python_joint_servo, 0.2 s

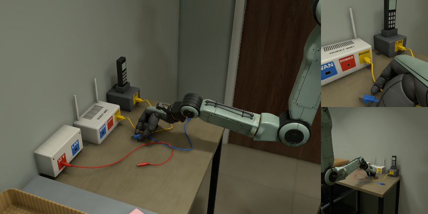R joints -8 -2 103 -17 -53 74, 641 66 799, 46 41 -79, 66 -75 -1, 9, tips 20 36 149, 21 77 150, 8 53 90, -13 48 80. Torso joints 631. Base. Camera 133 1035 1608, 34 -78 -53, -92 -40 0
arm.servo_j([-0.148, -0.030, 1.801, -0.297, -0.932, 1.297])
arm.gripper.move(0.009)
arm.move_thumb(0.020, 0.036, 0.149)
arm.move_index(0.021, 0.077, 0.150)
arm.move_middle(0.008, 0.053, 0.090)
arm.move_ring(-0.013, 0.048, 0.080)
torso.move(0.631)
base.move(0.000, 0.000, 0.000)

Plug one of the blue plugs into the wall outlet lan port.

arm.servo_j([-0.152, -0.032, 1.796, -0.310, -0.924, 1.303])
arm.gripper.move(0.006)
arm.move_thumb(0.019, 0.039, 0.149)
arm.move_index(0.021, 0.073, 0.150)
arm.move_middle(0.008, 0.053, 0.089)
arm.move_ring(-0.013, 0.049, 0.080)
